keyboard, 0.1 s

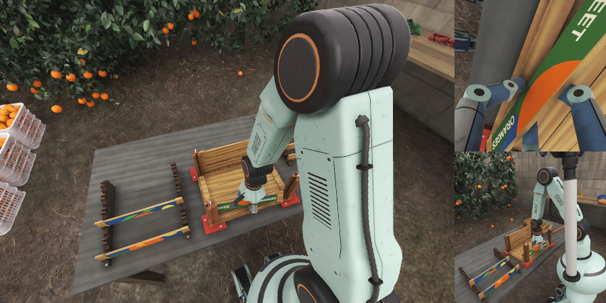R 89 685 275, 1 100 -6, -19 6 98, 14, tips 0 -15 147, 13 7 146, -13 8 147. Base. Head -18 52. Camera 721, 0 79 62, 100 0 0

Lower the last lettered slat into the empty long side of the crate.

> z6
